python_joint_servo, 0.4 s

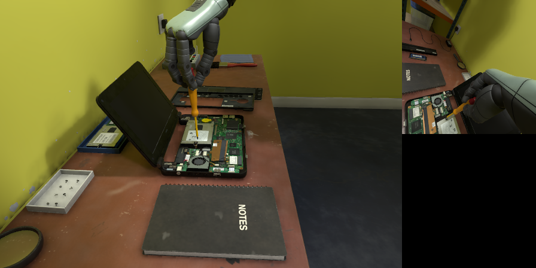R joints -52 14 81 40 -85 -77, 272 473 171, -4 6 -100, -64 77 7, 3, tips 18 45 148, 30 65 149, 8 70 150, -14 52 67. Torso joints 818. Camera -289 379 359, 86 13 -49, 13 -99 -4
arm.servo_j([-0.910, 0.244, 1.419, 0.695, -1.491, -1.352])
arm.gripper.move(0.003)
arm.move_thumb(0.018, 0.045, 0.148)
arm.move_index(0.030, 0.065, 0.149)
arm.move_middle(0.008, 0.070, 0.150)
arm.move_ring(-0.014, 0.052, 0.067)
torso.move(0.818)

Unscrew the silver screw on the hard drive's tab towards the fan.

arm.servo_j([-0.965, 0.084, 1.627, 0.529, -1.219, -0.888])
arm.gripper.move(0.000)
arm.move_thumb(0.021, 0.061, 0.143)
arm.move_index(0.029, 0.058, 0.146)
arm.move_middle(0.007, 0.059, 0.145)
arm.move_ring(-0.014, 0.051, 0.068)
